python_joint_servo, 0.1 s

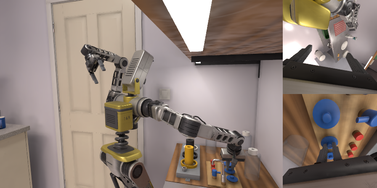R joints 99 112 -117 91 -75 62 114, 266 -569 40, 27 21 -94, -63 78 0, 16. L joints 166 -8 -3 93 131 -98 -10, -171 33 558, 2 -64 -76, -1 -77 64, 110. Torso joints 400. Base. Camera -757 -964 586, 67 73 -12, 73 -68 -2
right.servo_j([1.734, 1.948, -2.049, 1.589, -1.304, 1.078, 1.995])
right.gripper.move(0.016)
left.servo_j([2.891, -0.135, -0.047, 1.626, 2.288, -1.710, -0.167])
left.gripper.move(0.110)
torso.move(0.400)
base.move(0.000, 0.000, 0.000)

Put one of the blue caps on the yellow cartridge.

right.servo_j([1.729, 1.955, -2.025, 1.598, -1.309, 1.096, 2.003])
right.gripper.move(0.010)
